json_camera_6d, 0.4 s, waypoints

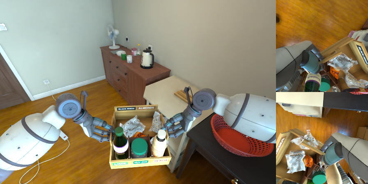R 137 193 650, -88 44 21, 48 70 54, 4, tips 20 52 151, 29 75 154, 5 78 154. L -130 201 633, 88 35 33, 47 -74 -48, 6, tips 20 -49 152, 28 -74 153, 4 -76 153. Base. Head 8 36. Camera 1541, 0 -81 -59
{"right": {"position": [0.137, 0.193, 0.650], "rotation": [-0.086, -0.569, 0.818, 0.476, 0.698, 0.535], "gripper": 0.004, "thumb": [0.020, 0.052, 0.151], "index": [0.029, 0.075, 0.154], "middle": [0.005, 0.078, 0.154]}, "left": {"position": [-0.130, 0.201, 0.633], "rotation": [-0.076, -0.581, 0.810, 0.471, -0.737, -0.484], "gripper": 0.006, "thumb": [0.020, -0.049, 0.152], "index": [0.028, -0.074, 0.153], "middle": [0.004, -0.076, 0.153]}, "base": [0.000, 0.000, 0.000], "head": [0.141, 0.627]}

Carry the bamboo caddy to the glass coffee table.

{"right": {"position": [0.141, 0.188, 0.646], "rotation": [-0.081, -0.566, 0.821, 0.470, 0.704, 0.532], "gripper": 0.000, "thumb": [0.026, 0.078, 0.140], "index": [0.029, 0.054, 0.145], "middle": [0.005, 0.065, 0.149]}, "left": {"position": [-0.133, 0.196, 0.629], "rotation": [-0.079, -0.582, 0.809, 0.467, -0.739, -0.486], "gripper": 0.000, "thumb": [0.023, -0.072, 0.143], "index": [0.029, -0.053, 0.144], "middle": [0.006, -0.063, 0.147]}, "base": [0.003, 0.001, 0.028], "head": [0.141, 0.627]}
